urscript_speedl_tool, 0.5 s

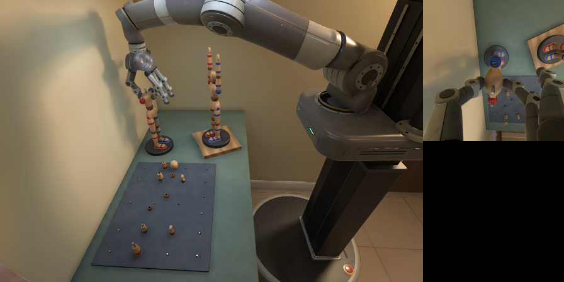R -287 403 817, -6 100 1, 99 6 -15, 34, tips 0 -29 175, 30 97 176, 0 28 177, -30 94 176. Base. Camera 692, -2 63 78, 100 4 0

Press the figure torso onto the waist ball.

speedl(in_tool([0.000, 0.000, 0.000, 0.00, 0.00, 0.00]), a=5)
rq_move(181)
set_thumb([0.000, -0.048, 0.012])
set_index([0.000, 0.025, -0.016])
set_middle([0.000, 0.066, 0.021])
set_ring([0.000, 0.030, -0.016])
set_base([0.000, 0.000, 0.000])
